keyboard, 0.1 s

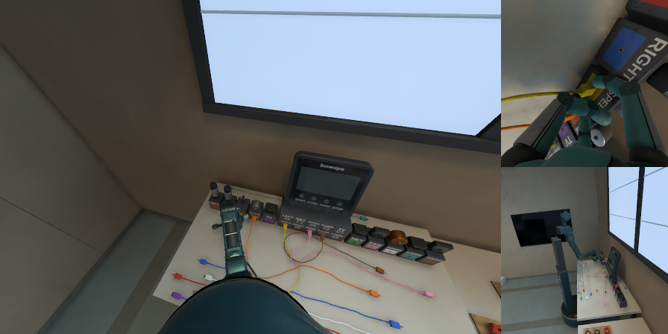R -58 813 436, 19 76 62, 23 -65 72, 36, tips 0 30 107, 20 12 152, -22 13 153. Base. Head -8 45. Camera 848, 0 71 70, 100 0 0

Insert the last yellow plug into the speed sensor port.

> a2 r4 s8 z4 index 2 1 0
